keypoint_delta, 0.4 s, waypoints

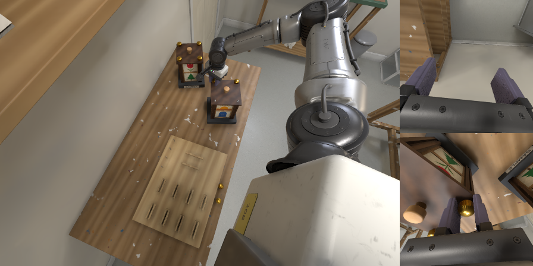R 75 639 536, 0 100 0, -77 0 64, 25. L -346 571 -460, 0 100 0, -46 0 -89, 94. Base. Head -62 68. Camera 858, 0 93 37, 100 0 0

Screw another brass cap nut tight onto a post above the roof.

R500500500469500509531500491 L500500500 B500500500
